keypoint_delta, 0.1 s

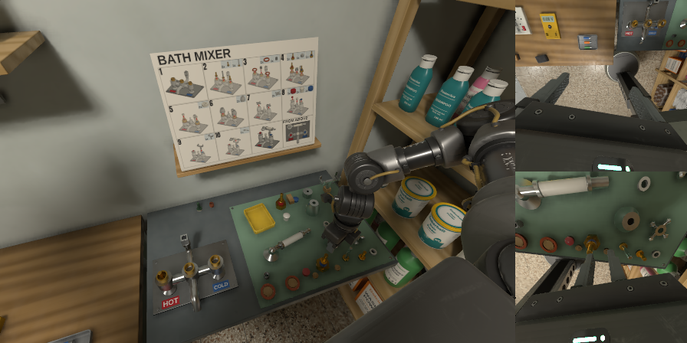R 230 657 372, -1 100 2, 78 0 63, 24. L -401 234 104, 0 100 0, 100 0 7, 110. Base. Head -27 43. Camera 766, 0 69 73, 100 0 0

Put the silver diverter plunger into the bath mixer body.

R545504509501499497501499497 L499500500 B500500500 E501500
